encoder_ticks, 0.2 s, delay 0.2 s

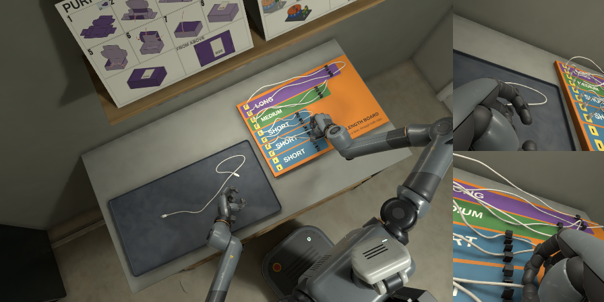R joints 74 95 -116 127 19 -48 130, 513 -348 43, 13 16 -98, 78 -62 0, 0, tips 18 38 108, 24 50 109, 6 44 73, -13 40 65. L joints 23 74 -56 127 43 -16 95, 485 78 83, -12 -84 -53, -98 2 19, 10, tips 17 -28 107, 26 -64 109, 6 -44 75, -13 -40 67. Torso joints 649. Base. Camera 286 218 1508, 25 -14 -96, -63 -77 -5
2893,3130,732,3489,2268,1497,3526,0,18,38,108,24,50,109,6,44,73,-13,40,65,2309,2892,1409,3498,2539,1863,3132,10,17,-28,107,26,-64,109,6,-44,75,-13,-40,67,649,0,0,2048

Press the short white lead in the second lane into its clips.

2925,3184,743,3503,2324,1534,3405,0,19,46,104,24,43,104,6,44,69,-13,40,61,2309,2892,1408,3497,2539,1863,3132,10,17,-28,107,26,-65,109,6,-44,74,-13,-40,66,649,0,0,2048
